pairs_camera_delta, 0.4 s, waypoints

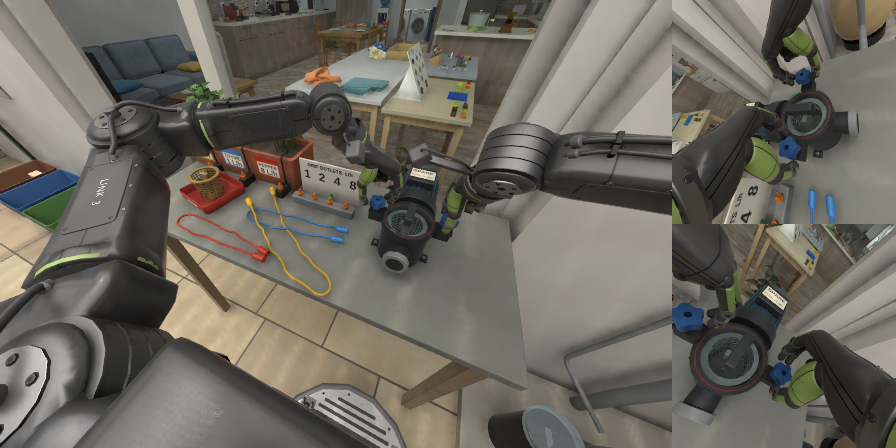R 235 -11 469, 1 69 72, 43 -66 62, 41, tips 15 19 124, 23 75 125, 6 75 126, -10 40 63, -22 39 57. L 95 -58 512, 0 69 72, -98 15 -14, 41, tips 16 -19 124, 24 -75 125, 7 -75 125, -10 -40 63, -22 -39 58. Base. Head 24 46. Camera 481, 0 -69 -72

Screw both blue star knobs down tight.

R: position x=+0 y=+1 z=+0 rotation rx=-0.6 ry=-26.6 rz=-27.4 grip=+1 thumb thumb_x=+0 thumb_y=+0 thumb_z=+0 index index_x=+0 index_y=+0 index_z=+0 middle middle_x=+0 middle_y=+0 middle_z=+0 ring ring_x=+0 ring_y=+0 ring_z=+3 little little_x=+0 little_y=+0 little_z=+2 | L: position x=+1 y=-1 z=+0 rotation rx=+0.0 ry=-27.1 rz=-27.9 grip=-1 thumb thumb_x=+0 thumb_y=+0 thumb_z=+0 index index_x=+1 index_y=+0 index_z=+0 middle middle_x=+0 middle_y=+0 middle_z=+0 ring ring_x=+0 ring_y=+0 ring_z=+2 little little_x=+0 little_y=+0 little_z=+0 | base forward=+0 left=+0 turn_left=+0.0
